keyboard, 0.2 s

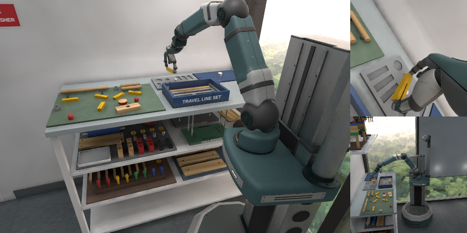R -21 348 1174, 9 99 6, -56 0 83, 46, tips 16 6 124, 15 88 125, 6 45 63. Base. Camera 460, 0 49 87, 100 -1 0

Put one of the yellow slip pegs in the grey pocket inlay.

> d30 f1 w38 e5 j1 x15
